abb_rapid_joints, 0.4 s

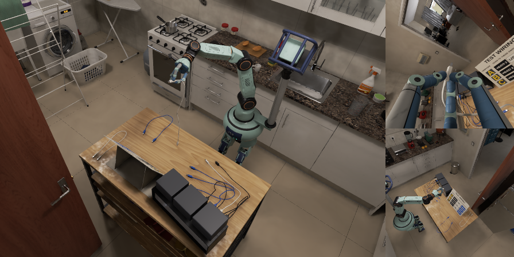R joints 41 6 68 68 60 112, 571 -203 666, 93 24 -29, -27 -9 -96, 2, tips 0 -15 146, 6 3 146, -3 5 142. Torso joints 291. Base. Camera 1499 601 1574, -57 -40 -72, -62 78 6
MoveAbsJ [41.0,6.0,67.9,68.0,60.2,112.1], vmax, fine, tool0;
g_MoveTo 2.4;
Set_thumb [0.0,-15.0,145.9];
Set_index [5.9,3.0,146.0];
Set_middle [-3.4,5.0,142.4];
Set_torso [290.9];
Set_base [0.0,0.0,0.0];

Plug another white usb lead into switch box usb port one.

MoveAbsJ [44.9,5.4,72.7,83.4,66.9,104.8], vmax, fine, tool0;
g_MoveTo 11.5;
Set_thumb [0.0,3.4,136.3];
Set_index [-17.6,-9.5,128.0];
Set_middle [12.1,-6.5,131.0];
Set_base [0.2,0.0,0.0];
